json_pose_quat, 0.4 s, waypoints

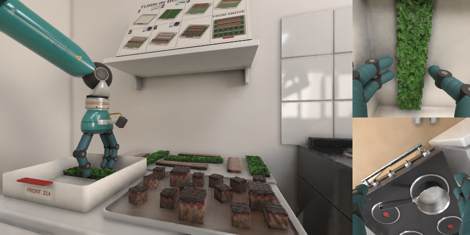R 390 -204 1169, 0 0 -100, 0 100 0, 126, tips 0 -75 146, 12 74 147, -12 74 147. L 330 531 880, 0 0 -100, -89 -47 0, 52, tips 0 35 146, 12 -35 146, -12 -34 146. Base. Head 46 0. Camera 162 65 1008, 70 72 0, 72 -70 0
{"right": {"position": [0.390, -0.204, 1.169], "rotation": [0.001, 0.002, 1.000, 0.001], "gripper": 0.126, "thumb": [0.000, -0.075, 0.146], "index": [0.012, 0.074, 0.147], "middle": [-0.012, 0.074, 0.147]}, "left": {"position": [0.330, 0.531, 0.880], "rotation": [0.002, 0.856, -0.517, -0.001], "gripper": 0.052, "thumb": [0.000, 0.035, 0.146], "index": [0.012, -0.035, 0.146], "middle": [-0.012, -0.034, 0.146]}, "base": [0.000, 0.000, 0.000], "head": [0.801, 0.000]}

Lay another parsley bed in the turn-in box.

{"right": {"position": [0.390, -0.205, 1.169]}, "left": {"position": [0.289, 0.510, 0.890], "index": [0.012, -0.034, 0.146]}, "head": [0.801, 0.002]}
